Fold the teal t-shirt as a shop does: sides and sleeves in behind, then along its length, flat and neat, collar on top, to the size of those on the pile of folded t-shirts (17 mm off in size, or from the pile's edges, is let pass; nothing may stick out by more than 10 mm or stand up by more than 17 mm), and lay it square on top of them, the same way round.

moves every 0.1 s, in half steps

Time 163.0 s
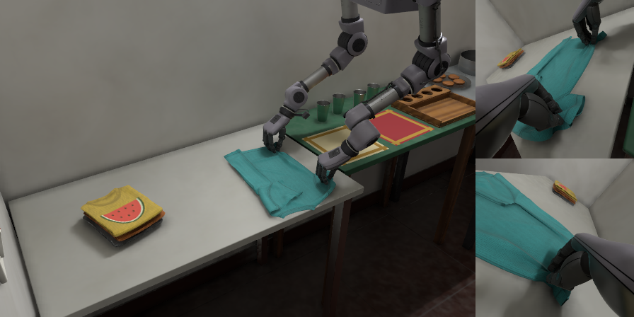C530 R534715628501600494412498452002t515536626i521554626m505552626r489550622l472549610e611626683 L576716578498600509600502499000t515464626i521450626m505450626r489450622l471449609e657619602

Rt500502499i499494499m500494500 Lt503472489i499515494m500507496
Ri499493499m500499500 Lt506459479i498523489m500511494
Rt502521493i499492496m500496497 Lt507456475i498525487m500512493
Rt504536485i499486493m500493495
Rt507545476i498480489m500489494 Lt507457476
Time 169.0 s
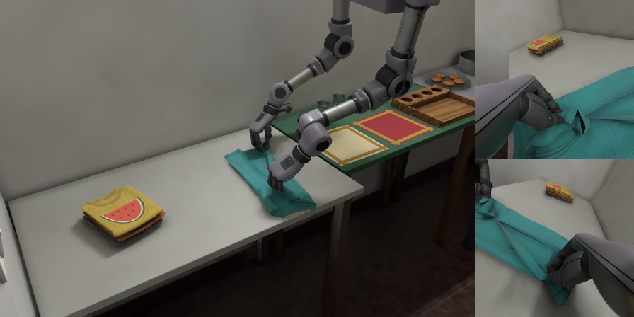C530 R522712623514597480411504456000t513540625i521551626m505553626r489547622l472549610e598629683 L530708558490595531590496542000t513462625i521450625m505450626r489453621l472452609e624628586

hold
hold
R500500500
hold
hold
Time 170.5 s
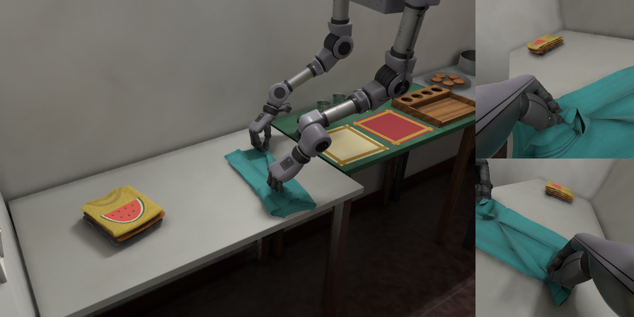C530 R522712623514597480411504456000t513541625i521551626m505553626r489547622l472549610e597629683 L530708558490595531590496542000t513462625i521450625m505450626r489453621l472452609e623628585

hold
hold
hold
hold
hold
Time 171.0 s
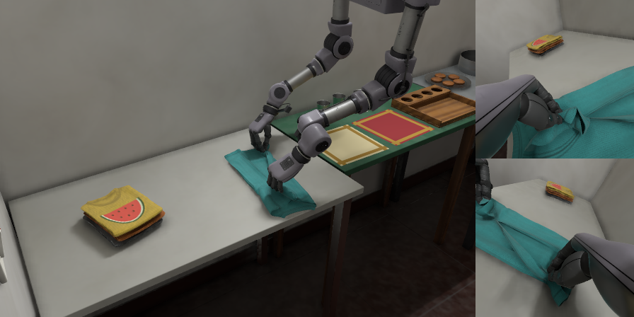C530 R522712623514597480411504456000t513541625i521551626m505553626r489547622l472549610e597629683 L530708558490595531590496542000t513462625i521450625m505450626r489453621l472452609e623628585

hold
hold
hold
hold
hold
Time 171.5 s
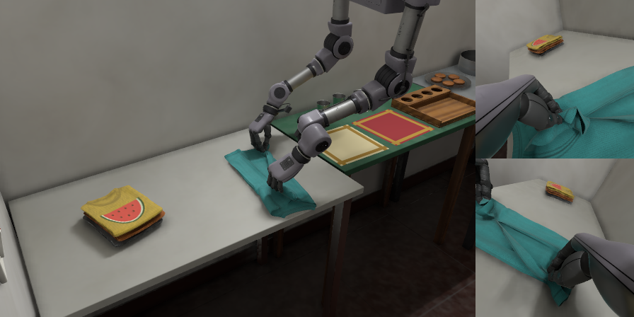C530 R522712623514597480411504456000t513541625i521551626m505553626r489547622l472549610e597629683 L530708558490595531590496542000t513462625i521450625m505450626r489453621l472452609e623628585

hold
hold
hold
hold
hold
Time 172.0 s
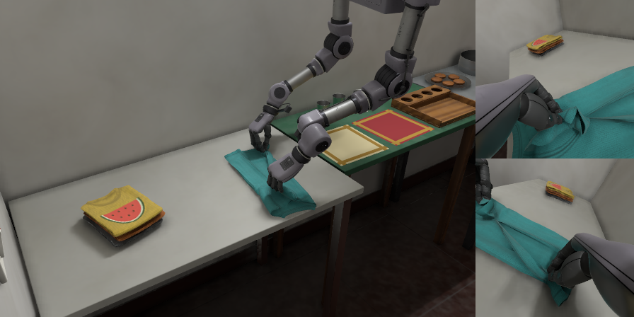C530 R522712623514597480411504456000t513541625i521551626m505553626r489547622l472549610e597629683 L530708558490595531590496542000t513462625i521450625m505450626r489453621l472452609e623628585

hold
hold
hold
hold
hold
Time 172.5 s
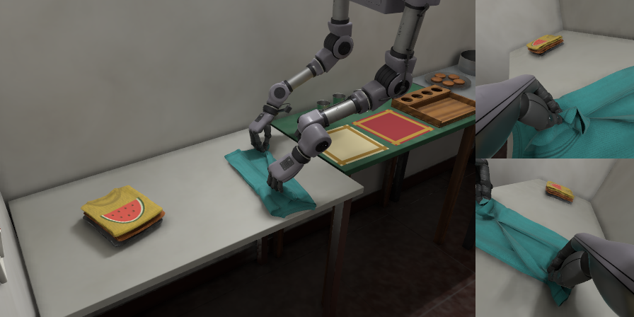C530 R522712623514597480411504456000t513541625i521551626m505553626r489547622l472549610e597629683 L530708558490595531590496542000t513462625i521450625m505450626r489453621l472452609e623628585

hold
hold
hold
hold
hold
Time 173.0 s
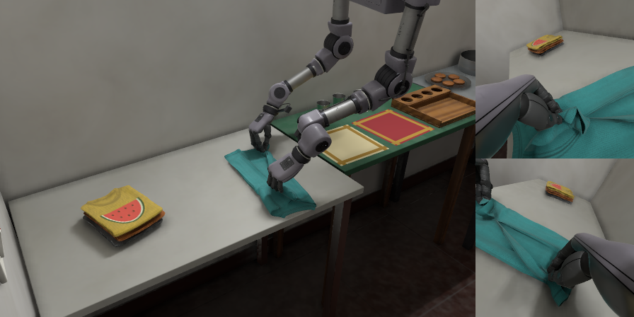C530 R522712623514597480411504456000t513541625i521551626m505553626r489547622l472549610e597629683 L530708558490595531590496542000t513462625i521450625m505450626r489453621l472452609e623628585

hold
hold
hold
hold
hold
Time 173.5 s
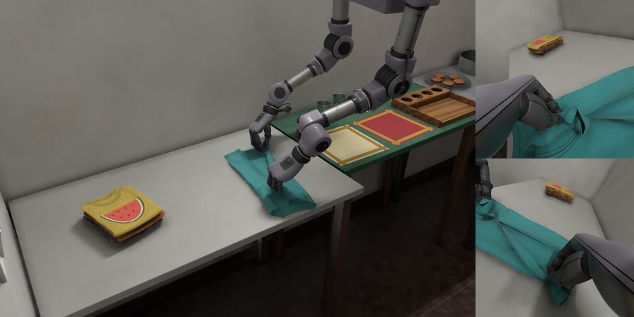C530 R522712623514597480411504456000t513541625i521551626m505553626r489547622l472549610e597629683 L530708558490595531590496542000t513462625i521450625m505450626r489453621l472452609e623628585

hold
hold
hold
hold
hold
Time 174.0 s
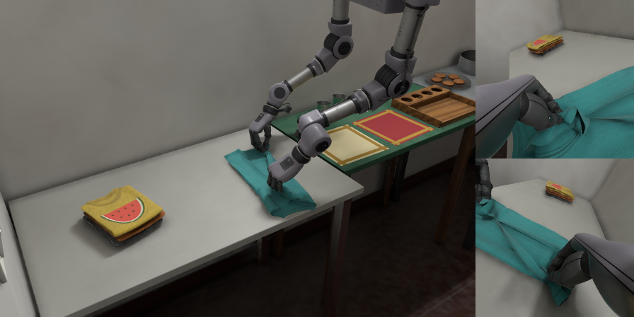C530 R522712623514597480411504456000t513541625i521551626m505553626r489547622l472549610e597629683 L530708558490595531590496542000t513462625i521450625m505450626r489453621l472452609e623628585

hold
hold
hold
hold
hold
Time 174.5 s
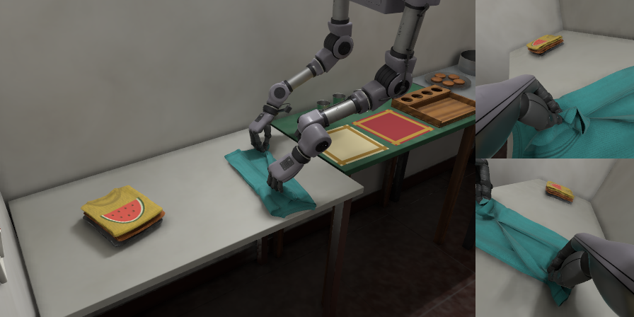C530 R522712623514597480411504456000t513541625i521551626m505553626r489547622l472549610e597629683 L530708558490595531590496542000t513462625i521450625m505450626r489453621l472452609e623628585

hold
hold
hold
hold
hold
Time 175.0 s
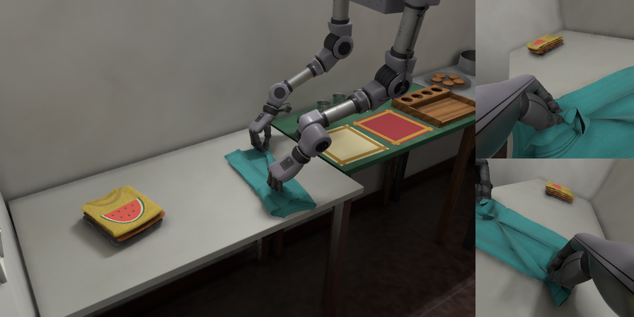C530 R522712623514597480411504456000t513541625i521551626m505553626r489547622l472549610e597629683 L530708558490595531590496542000t513462625i521450625m505450626r489453621l472452609e623628585

hold
hold
hold
hold
hold
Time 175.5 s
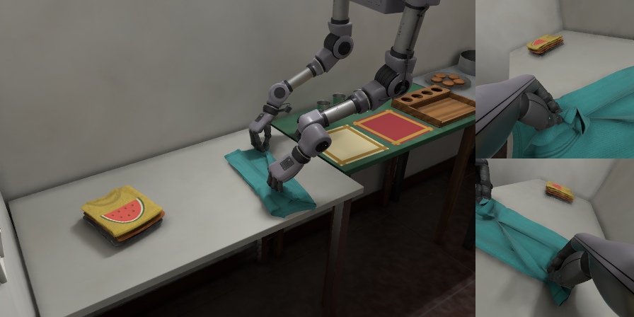C530 R522712623514597480411504456000t513541625i521551626m505553626r489547622l472549610e597629683 L530708558490595531590496542000t513462625i521450626m505450626r489453621l472452609e623628585

hold
hold
hold
hold
hold
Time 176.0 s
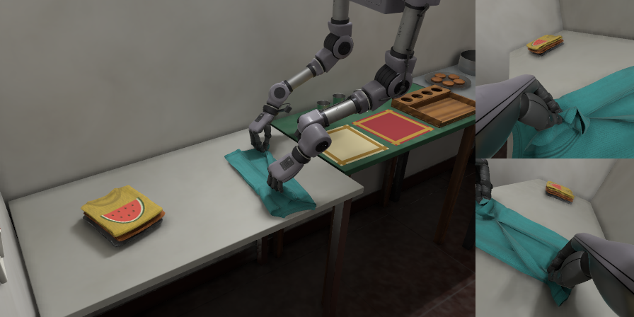C530 R522712623514597480411504456000t513541625i521551626m505553626r489547622l472549610e597629683 L530708558490595531590496542000t513462625i521450626m505450626r489453621l472452609e623628585

hold
hold
hold
hold
hold
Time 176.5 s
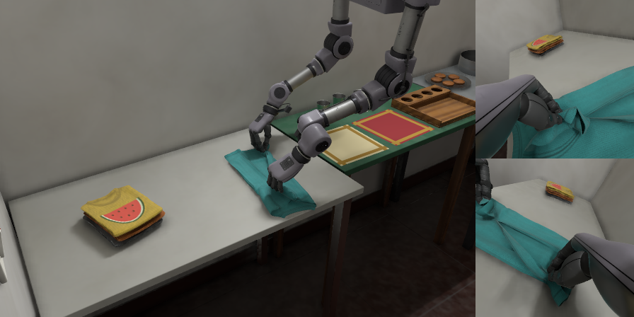C530 R522712623514597480411504456000t513541625i521551626m505553626r489547622l472549610e597629683 L530708558490595531590496542000t513462625i521450626m505450626r489453621l472452609e623628585

hold
hold
hold
hold
hold
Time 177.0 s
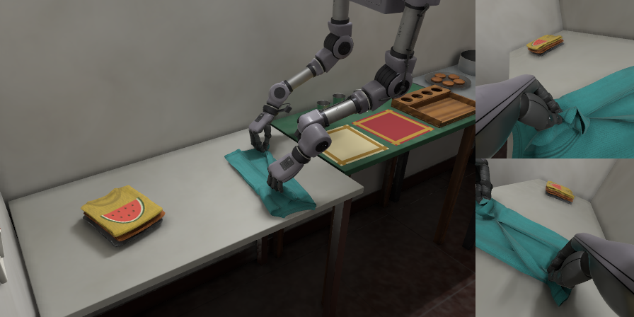C530 R522712623514597480411504456000t513541625i521551626m505553626r489547622l472549610e597629683 L530708558490595531590496542000t513462625i521450626m505450626r489453621l472452609e623628585

hold
hold
hold
hold
hold
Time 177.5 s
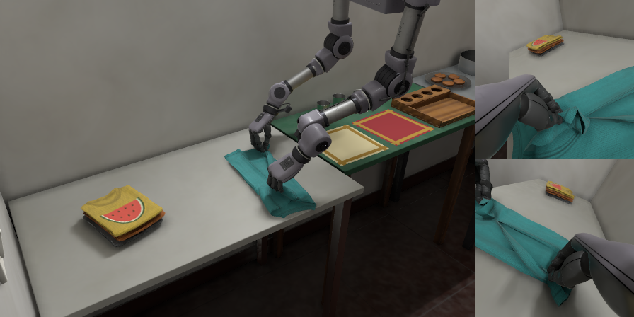C530 R522712623514597480411504456000t513541625i521551626m505553626r489547622l472549610e597629683 L530708558490595531590496542000t513462625i521450626m505450626r489453621l472452609e623628585

hold
hold
hold
hold
hold
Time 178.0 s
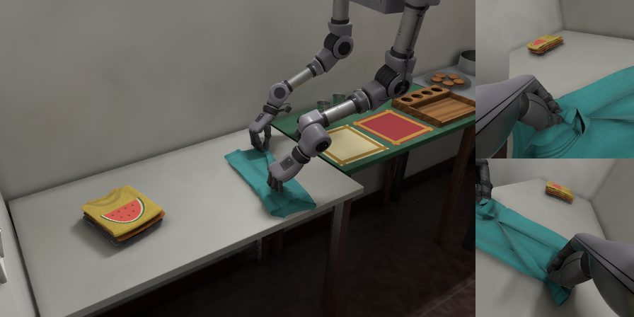C530 R522712623514597480411504456000t513541625i521551626m505553626r489547622l472549610e597629683 L530708558490595531590496542000t513462625i521450626m505450626r489453621l472452609e623628585

hold
R500502500500500502500 L500504500
L500506500498502502500
R500504500500500504500 L502508500
R500504500 L502510500498502502500
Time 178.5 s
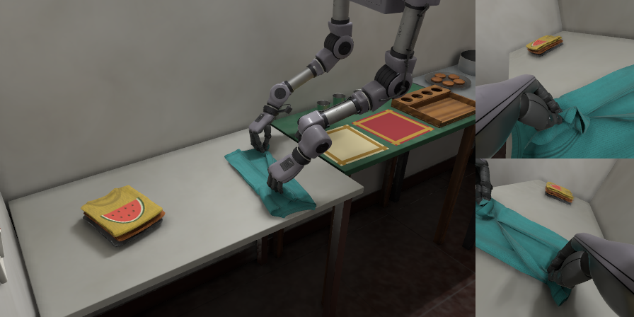C530 R522712623512597481410502456000t513541625i521551626m505553626r489547622l472549610e597629682 L530709558489595530591497542000t513462625i521450626m505450626r489453621l472452609e623628585

R502506500500500504500 L502512502498502502500
R500504500502500504500 L500510502496504502500
R500504500502500504500 L500508500
R500504500 L500508500498502502500
hold
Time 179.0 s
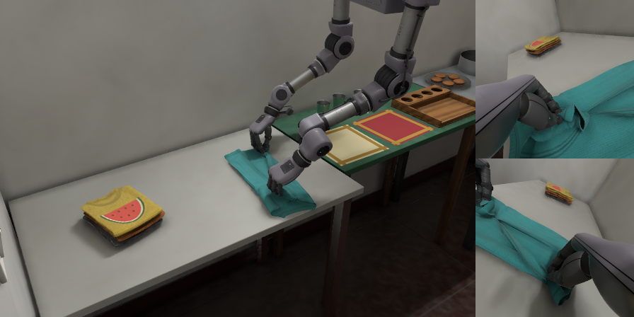C530 R522713623510598482410501456000t513541625i521551626m505553626r489547622l472549610e598629682 L530712558488595528592500539000t514462625i521450626m505450626r489453621l472452609e623628585

hold
hold
hold
R498500500500500502500t506532484i499485494m500493496r499506502l499506501 L498500500500502502500t506466484i499516493m500505497r499494502l499494502
R496498498t502498500i501515503m500519502r498528505l494527502 L496500498t502500500i501486503m500479504r498471506l495475503
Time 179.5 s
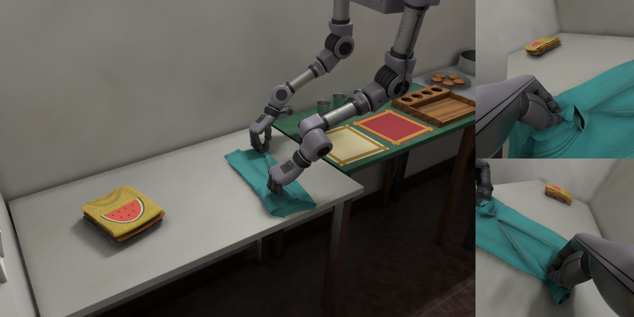C530 R521713623509598482410500456000t513542624i521552626m505554627r489551623l471552610e598629682 L530712558487595528592501539000t514462625i521449626m505449626r489449623l471448610e623628584

R494498496498500502500t502459502i504543502m500543501r496549502l491542498 L494498496498502502500t501539501i504459503m500454502r496450503l490453497
R494498496498500502500t498446501i505549499m500546499r496548498l492539495 L494496496498504502500t501551499i505447498m500451500r496452498l491457493
R494500498498500502500t500451497i504537496 L494498498500504504500t501548496i504458495
R496498498t501475495i502518496m500516497r499514496l497512495 L494498498t501522495i502480495m500484496r499486496l498489495
R494498498498500502500t502491497l498508496 L494498498500502502500t500507498
